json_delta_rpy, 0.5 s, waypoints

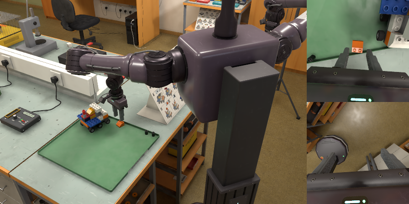R 389 -475 300, 0 0 -100, 0 -100 0, 110. L 460 306 64, 0 0 -100, 92 39 0, 41. Base. Camera -724 498 970, 78 -25 -57, -32 -95 -3

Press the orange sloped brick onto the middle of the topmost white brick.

{"right": {"position": {"x": 0.6, "y": -0.1, "z": 0.9}, "rotation": {"roll": -0.1, "pitch": -0.1, "yaw": 0.0}}, "left": {"position": {"x": -0.8, "y": -1.8, "z": -15.8}, "rotation": {"roll": -0.2, "pitch": -0.2, "yaw": 0.0}}, "base": {"forward": 0.0, "left": -0.2, "turn_left": 0.0}}
